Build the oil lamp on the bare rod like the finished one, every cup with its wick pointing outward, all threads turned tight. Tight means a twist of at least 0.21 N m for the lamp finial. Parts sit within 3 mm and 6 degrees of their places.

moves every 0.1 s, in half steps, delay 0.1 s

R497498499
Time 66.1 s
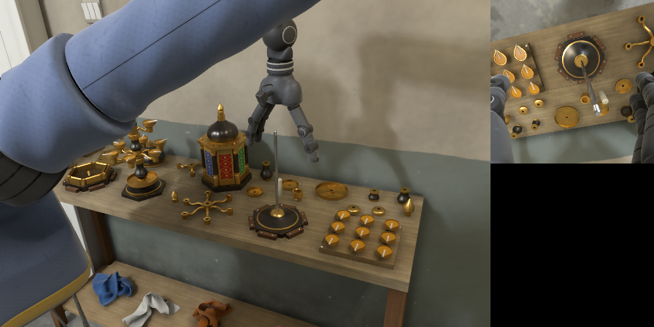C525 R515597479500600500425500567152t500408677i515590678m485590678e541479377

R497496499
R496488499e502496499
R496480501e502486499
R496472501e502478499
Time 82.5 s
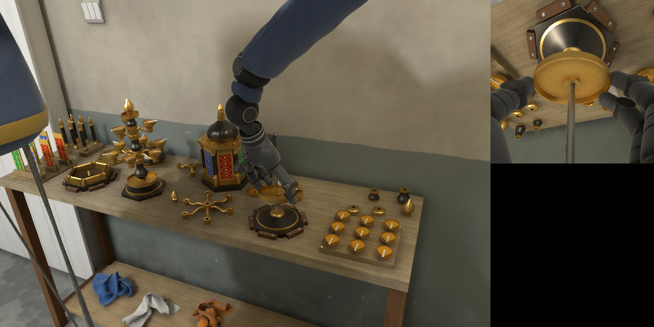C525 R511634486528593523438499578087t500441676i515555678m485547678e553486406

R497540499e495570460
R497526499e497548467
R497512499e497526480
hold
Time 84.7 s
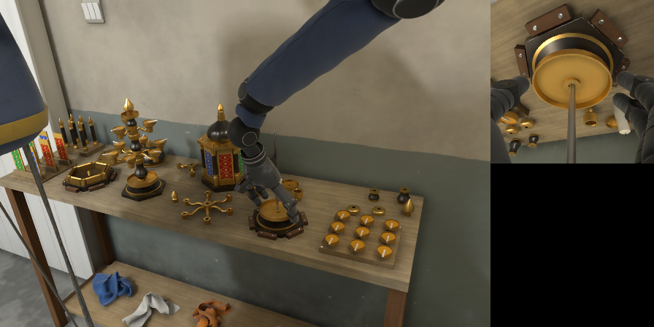C525 R511645486528593524438498578110t500433677i515565679m485566678e552501399

R465436508497504505500i500489500m500487501e501472516
R436438517495508510500t500507500i500487500m500487500e496474544
R427442539496512512500t500504500i500488500m500488500e488480565
R430450562494514515500t500505500i500488500m500488500e483484575
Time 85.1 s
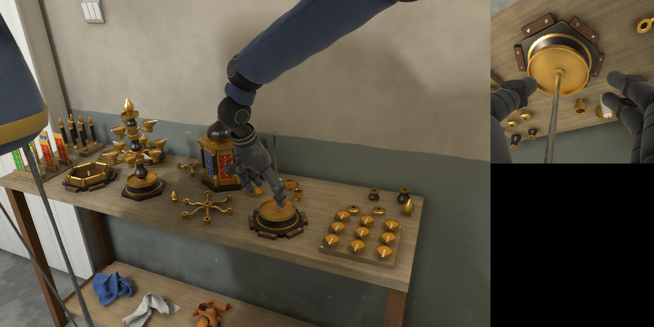C525 R502632488524595522441496580083t500444677i515551678m485549678e552496402

R458460582493516517500t500507500i500488500m500488500e482488567
R486466597496516518500t500511500i500488500m500488500e484486554
R522476596498514518500t500512500i500488500m500489500e490488533
R548480592499512515500t500512500i500495500m500495500e494488521
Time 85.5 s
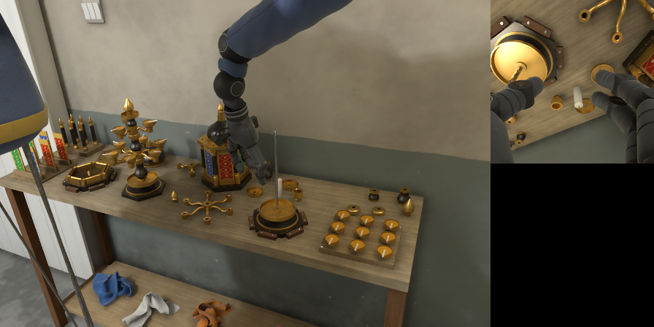C525 R496625506514598517451492587059t500454677i515536678m485535678e548492417

R560488585499512515500t500512500i500495500m500496500
R562492589501510515500t500501500i500498500
R550504593500510513500t500503499i500494499m500494499
R535512598500512513500t500501500i500499500m500499500e474518553
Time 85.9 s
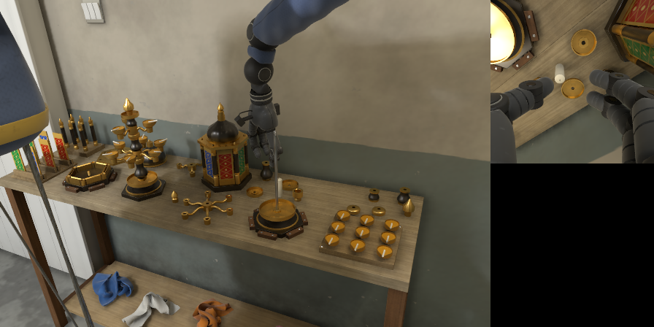C525 R508623525504599515459488591044t500464677i515530678m485530678e547491422

R510524600501512515500t500506499i500498499m500498499
R491532594502512512500t500502500i500501500m500502500
R477536569503508508500t500501500i500499500m500500501
R472532548t500504500i500497500m500497500
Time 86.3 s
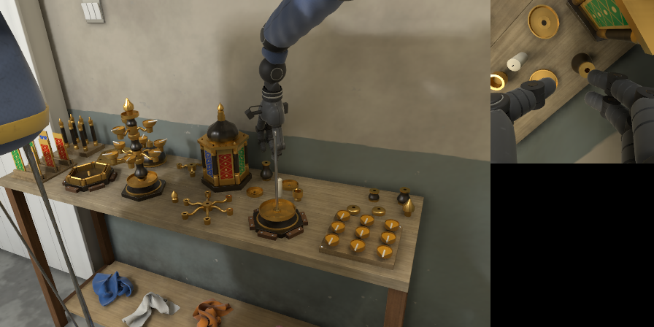C525 R510629545495599514468485594038t500468676i515528677m485528677e540497435

R480518522t500501500i500500501m500500501
R489504506i500502500m500502500
Ri500503500
Rt500500501i500502500
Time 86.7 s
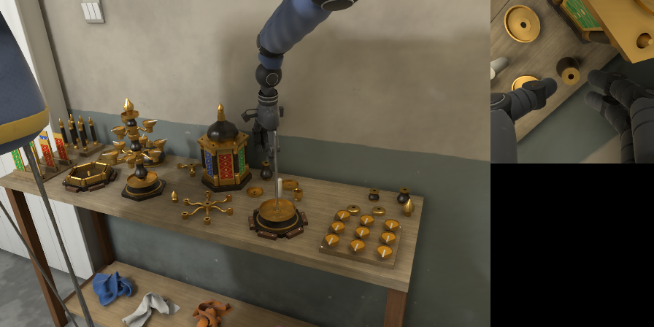C525 R507633549495599515469484594037t500469676i515528678m485529678e536501441

hold
hold
R496516499
R494532500e487520513
R493540498e485524513
